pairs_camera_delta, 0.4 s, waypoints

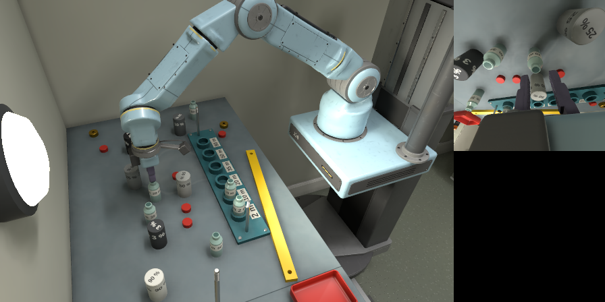R -195 64 892, -1 76 65, -35 -61 71, 30. Camera 736, 0 -76 -65

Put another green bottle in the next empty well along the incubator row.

position x=-1 y=+19 z=+19 rotation rx=+0.0 ry=-0.1 rz=+0.2
